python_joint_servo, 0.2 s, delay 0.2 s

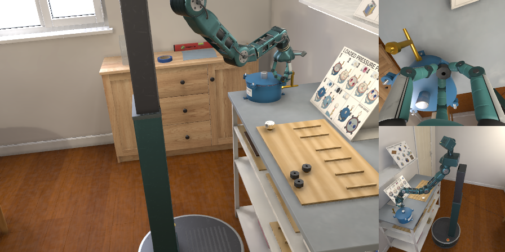R joints -30 37 68 10 -66 166, 558 299 119, 0 1 -100, -73 -69 0, 24, tips 0 -18 151, 21 12 152, -16 9 150. Torso joints 796. Base. Camera -83 -1428 782, 8 89 -45, 99 -13 -8
arm.servo_j([-0.527, 0.638, 1.192, 0.167, -1.148, 2.898])
arm.gripper.move(0.024)
arm.move_thumb(0.000, -0.018, 0.151)
arm.move_index(0.021, 0.012, 0.152)
arm.move_middle(-0.016, 0.009, 0.150)
torso.move(0.796)
base.move(0.000, 0.000, 0.000)

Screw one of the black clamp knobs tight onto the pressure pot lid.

arm.servo_j([-0.527, 0.635, 1.199, 0.166, -1.153, 2.900])
arm.gripper.move(0.009)
arm.move_thumb(0.000, -0.004, 0.144)
arm.move_index(-0.001, -0.002, 0.139)
arm.move_middle(0.000, 0.001, 0.141)
base.move(0.000, 0.000, 0.001)
